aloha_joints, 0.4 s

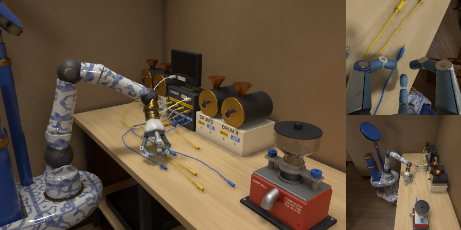R joints -8 9 -26 112 -38 68 169, 375 -248 42, -21 -58 -79, -95 -7 31, 30, tips 0 -23 132, 20 11 133, -19 12 132. Torso joints 277. Base. Camera -171 -1165 599, 52 78 -34, 83 -56 -1
[-0.140, 0.149, -0.449, 1.946, -0.658, 1.181, 2.956, 0.21, 0.000, -0.023, 0.132, 0.020, 0.011, 0.133, -0.019, 0.012, 0.132, 0.277, 0.000, 0.000, 0.000]

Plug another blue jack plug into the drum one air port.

[-0.128, 0.103, -0.450, 2.031, -0.725, 1.058, 2.880, 0.14, 0.000, -0.017, 0.132, 0.016, 0.008, 0.133, -0.015, 0.009, 0.132, 0.277, 0.000, 0.000, 0.000]
